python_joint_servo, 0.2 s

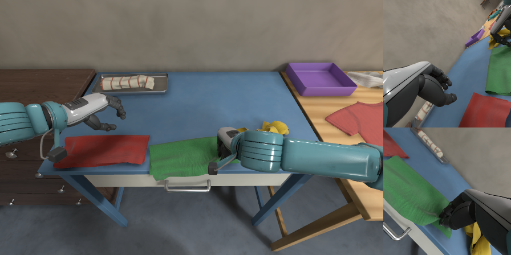R joints 71 37 -81 125 24 -86 77, 480 -94 812, 6 1 -100, 99 14 6, 0, tips 14 36 125, 23 48 125, 4 48 126. L joints 103 73 -108 125 34 -22 53, 529 211 906, 35 -24 -91, -74 52 -42, 22, tips 15 -28 125, 21 -65 125, 4 -66 125. Torso joints 219. Base. Head 0 49. Camera 184 0 1269, 66 0 -75, 0 -100 0
right.servo_j([1.235, 0.647, -1.418, 2.187, 0.422, -1.496, 1.338])
right.gripper.move(0.000)
right.move_thumb(0.014, 0.036, 0.125)
right.move_index(0.023, 0.048, 0.125)
right.move_middle(0.004, 0.048, 0.126)
left.servo_j([1.804, 1.280, -1.887, 2.182, 0.588, -0.379, 0.931])
left.gripper.move(0.022)
left.move_thumb(0.015, -0.028, 0.125)
left.move_index(0.021, -0.065, 0.125)
left.move_middle(0.004, -0.066, 0.125)
torso.move(0.219)
base.move(0.000, 0.000, 0.000)
head.move(0.002, 0.850)

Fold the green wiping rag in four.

right.servo_j([1.222, 0.640, -1.418, 2.175, 0.419, -1.505, 1.353])
right.move_thumb(0.016, 0.054, 0.119)
right.move_index(0.020, 0.038, 0.121)
right.move_middle(0.005, 0.042, 0.123)
left.move_index(0.021, -0.066, 0.125)
head.move(0.002, 0.847)
